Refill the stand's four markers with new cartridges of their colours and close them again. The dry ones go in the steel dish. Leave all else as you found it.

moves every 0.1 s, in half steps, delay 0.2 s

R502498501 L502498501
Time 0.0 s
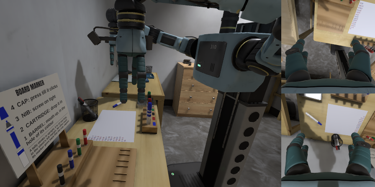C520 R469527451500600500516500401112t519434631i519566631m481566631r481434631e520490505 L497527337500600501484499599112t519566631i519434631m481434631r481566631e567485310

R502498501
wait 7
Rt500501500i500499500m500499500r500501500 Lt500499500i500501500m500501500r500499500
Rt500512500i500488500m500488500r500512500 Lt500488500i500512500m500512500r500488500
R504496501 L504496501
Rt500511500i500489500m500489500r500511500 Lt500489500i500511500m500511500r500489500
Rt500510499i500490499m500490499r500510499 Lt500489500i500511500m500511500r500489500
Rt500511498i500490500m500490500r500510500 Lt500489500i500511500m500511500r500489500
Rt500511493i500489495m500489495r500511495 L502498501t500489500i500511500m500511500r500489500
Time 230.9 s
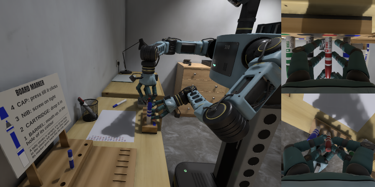C520 R512567417500600500471500596016t519484609i519516609m481515630r481486630e546505486 L519586418413550500500500400030t519523631i519477631m481486630r481516630e566551343

R510498523500646500500
R513498520500646500500
R519498518501646498500
R522498515499646497500
R523498511499646497500
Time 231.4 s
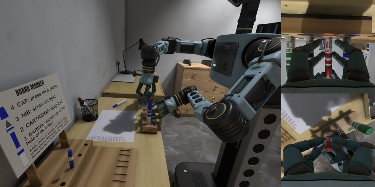C520 R513567422499600500568501574016t519484609i519516609m481515630r481486630e546504491 L519586418413549500500500400030t519523631i519477631m481486630r481516630e566551343

R526498506500646500500
R526498500500646500500
R526498495500646500500e501490503
R523498492499646497500e500492496
R520498487499646497500e500490494
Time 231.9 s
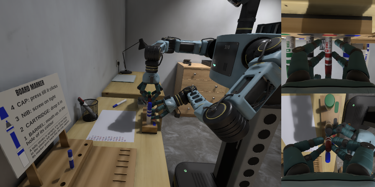C520 R517567424499600500600501490016t519484609i519516609m481515630r481486630e546504494 L519586418413549500500500400030t519523631i519477631m481486630r481516630e566551343

R517500483499646497500
R514498480500646500500
R510500480500640500500
R506498485500602500500
hold
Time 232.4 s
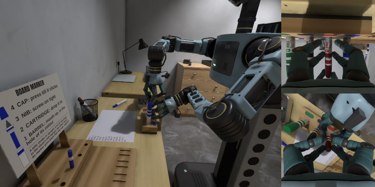C520 R521567421500600500543500410016t519484609i519516609m481515630r481486630e546502492 L519586418413550500500500400030t519523631i519477631m481486630r481516630e566551343

hold
hold
hold
hold
Rm500509500r500491500
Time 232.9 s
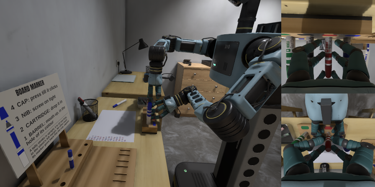C520 R521567419500600500499500400016t519484609i519516609m481515630r481486630e546502490 L519586418413550500500500400030t519523631i519477631m481486630r481516630e566551343

Rm500508499r500493498
Rm500507498
Rm500507500r500492500
Rm500503501r500496502
Rm500501502r500498502
Rm500499502r500501502
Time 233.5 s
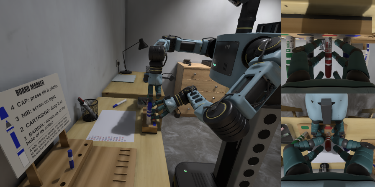C520 R521567419500600500500500400016t519484609i519516609m481523629r481478628e546501490 L520586418413550500500500400030t519523631i519477631m481486630r481516630e566551343

hold
hold
R501500507500456500500
R500500515499410502500
R496500520499372502500
R493500523499360502500
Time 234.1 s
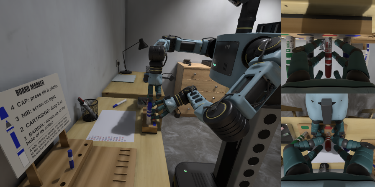C520 R521567419500600500503500400016t519484609i519516609m481523631r481477631e546502490 L519586418413550500500500400030t519523631i519477631m481486630r481516630e566551343

R488498519500356500500
R485498516500356500500
R480498512500356500500
R480500507501356503500
R480500503501356503500
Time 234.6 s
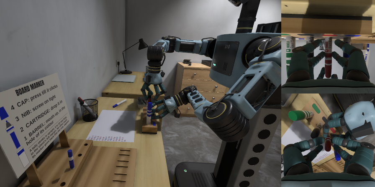C520 R519567423500600500588499453016t519484609i519516609m481523631r481478631e546503494 L519586418413550500500500400030t519523631i519477631m481486630r481516630e566551343

R481500499499362502500
R486498497499400502500
R493498497499444502500
hold
R502498501
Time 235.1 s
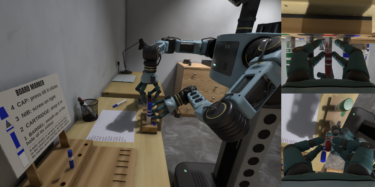C520 R514567423500600500591500541016t519484609i519516609m481523631r481478631e546504493 L519586418413550500500500400030t519523631i519477631m481486630r481516630e566551343

hold
hold
Rm500491500r500509500
Rm500484495r500516495
Rm500484495r500516495
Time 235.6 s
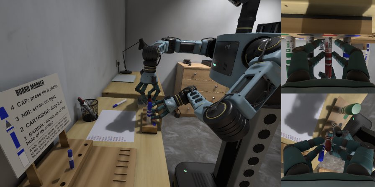C520 R514567423500600500589500545016t519484609i519516609m481522631r481479631e546504493 L519586418413550500500500400030t519523631i519477631m481486630r481516630e566551343

Rm500484494r500515494
Rm500485493r500515493
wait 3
Rm500485494
hold
hold
R509498504500544500500
R516498504500590500500
R522498504500626500500
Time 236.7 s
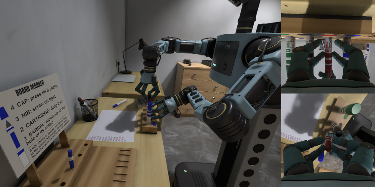C520 R514567423500600500590500544016t519484609i519516609m481515630r481486629e546504493 L519586418413550500500500400030t519523631i519477631m481486630r481516630e566551343

R523498501500638500500
R525500497498640499500
R523500492498638499500e500492496
R519500490498616499500
R512498492501590498500
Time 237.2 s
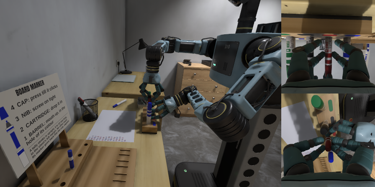C520 R518567423499600500595501470016t519484609i519516609m481515630r481486629e546503494 L520586418413549500500500400030t519523631i519477631m481486630r481516630e566551343

R509498493501568498500
R507498494500558500500
R507498494500556500500
R507498492500556500500
R506498491500556500500
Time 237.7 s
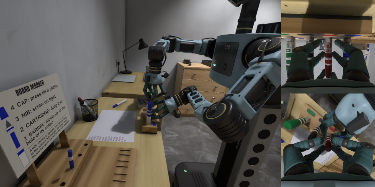C520 R520567421500600500557501418016t519484609i519516609m481515630r481486629e546502493 L519586419413550500500500400030t519523631i519477631m481486630r481517631e566551343

R506498491500556500500
R503498493500554500500
R503498493500552500500
R502498494499538502500
hold
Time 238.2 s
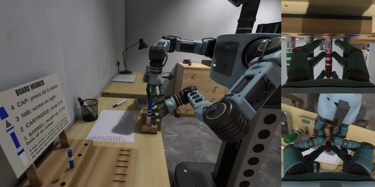C520 R521567420500600501521501402016t519484609i519516609m481515630r481486629e546502491 L520586419413550500500500400030t519523631i519477631m481487629r481517631e566551343

hold
hold
hold
Rm500504500r500495500
Rm500509499r500492499
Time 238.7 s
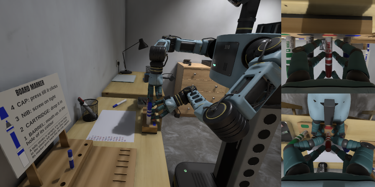C520 R521567419499600500505501400016t519484609i519516609m481515630r481486629e546502490 L519586418413550500500500400030t519523631i519477631m481487629r481517631e566551343

Rm500507499r500494498
Rm500508499r500492499
Rm500503501r500495501
Rr500498502
Rm500499502r500500503
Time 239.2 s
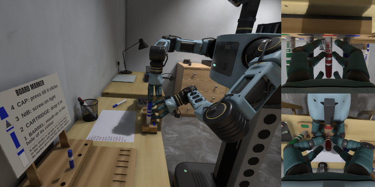C520 R521567419499600500505501400016t519484609i519516609m481524629r481477628e546502490 L520586418413550500500500400030t519523631i519477631m481487630r481517631e566551343

hold
hold
Lm500491500r500507500
Lm500493499r500510500
Lm500494498r500509499
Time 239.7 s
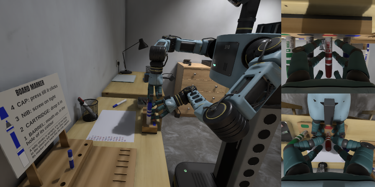C520 R521567419499600500505501400016t519484609i519516609m481523631r481477631e546502490 L519586418413550500500500400030t519523631i519477631m481487630r481517631e566551343

Lm500492499r500506500
Lm500496501r500499500
Lm500498503
hold
hold
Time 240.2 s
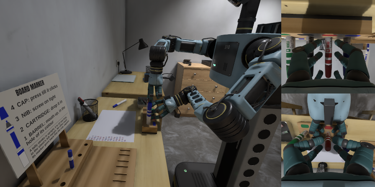C520 R521567419499600500505501400016t519484609i519516609m481523631r481477631e546502490 L519586418413550500500500400030t519523631i519477631m481477629r481524631e566551343

hold
R501490503 L513498501
R502478501 L523498501
R501464496500502500500 L536498497
R503458488498504499500 L540498490500498500500
R501462470499506497500 L538492474500494500500
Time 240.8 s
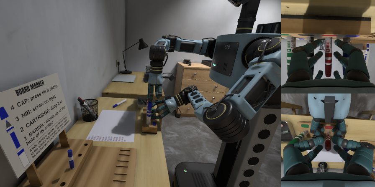C520 R521566419499600500505500400016t519484609i519516609m481523631r481477631e546501491 L521586419413550500500500400030t519523631i519477631m481477631r481523631e567551343

R500472452499508497500 L532488459500492500500e509492471
R500482442500508500500 L519482447500492500500
R500488440500508500500 L511482444498492499500
R501494453500506500500 L505486455498492499500
R502496468 L504490469
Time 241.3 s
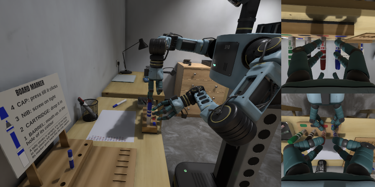C520 R521559413500600500500500400016t519484609i519516609m481523631r481477631e546499484 L528584413413550497503500400030t519523631i519477631m481477631r481523631e569551339

R501498486497504501500
R500498496497502501500
hold
R502498501
hold
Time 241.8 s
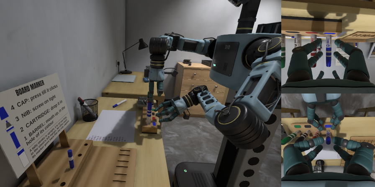C520 R521559406501600500497500400016t519484609i519516609m481523631r481477631e547499478 L528583406414550494507499400030t519523631i519477631m481477631r481523631e570549334

hold
hold
R502510501 L491502501
R502520501 L479508498
R502536501502500501500 L464514499502500501500
R502544501 L456518497
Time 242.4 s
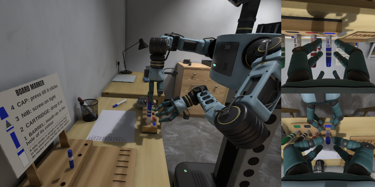C520 R521559405500600499497499400016t519484609i519516609m481523631r481477631e547499478 L527583406414550494507499400030t519523631i519477631m481477631r481523631e570549334

R504540501 L460516499
R503530503 L470510499
L485504500
hold
hold
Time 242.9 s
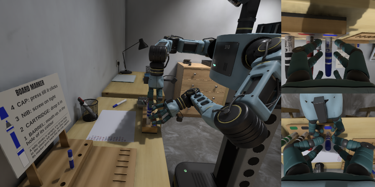C520 R521567405500600500497500400016t519484609i519516609m481523631r481477631e546503477 L519586406414550494507500400030t519523631i519477631m481477631r481523631e570548334

R502500501
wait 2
Rm500491500r500509500
Rm500484495r500516495
Rm500484495r500516495
Rm500484494r500516494
Rm500485493r500515493
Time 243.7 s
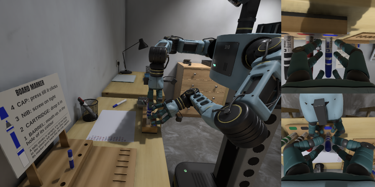C520 R521567405500600500497500400016t519484609i519516609m481515630r481485630e546503477 L519586406414550494507500400030t519523631i519477631m481477631r481523631e570548334

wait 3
Rm500485494
hold
hold
Lm500510499r500492501
Lm500516495r500484495
Lm500516495r500484495
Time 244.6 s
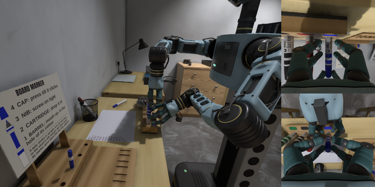C520 R521567405500600500497500400016t519484609i519516609m481514630r481486629e546503477 L519586406414550494507500400030t519523631i519477631m481479631r481522631e570548334

Lm500515494r500484494
Lm500515493r500485494
hold
Lr500485494
hold
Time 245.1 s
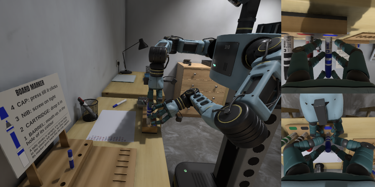C520 R521567405500600500497500400016t519484609i519516609m481514630r481486629e546503477 L519586406414550494507500400030t519523631i519477631m481486630r481517630e570548334

hold
R502498505500482500500
R501498507500466500500
R502498512499450502500
R502498512499446502500
R500498511500444500500
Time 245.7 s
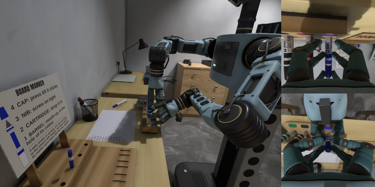C520 R521567406500600500512500401016t519484609i519516609m481514630r481486629e546503478 L519586406414550494507500400030t519523631i519477631m481486629r481517630e570548334

R498498510500444500500
R498500510500444500500
R498500510500446500500
R498498510500446500500
R496498509500440500500
